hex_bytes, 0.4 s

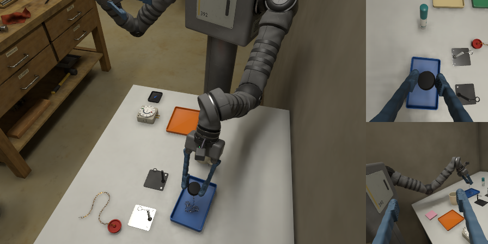R -180 425 1030, 77 7 -63, -63 9 -77, 124. L 32 678 392, -19 90 -40, -90 0 43, 37. Camera 806, 0 72 69, 100 0 0

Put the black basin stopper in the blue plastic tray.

8008008008008008000005A180FA12800800800CC8
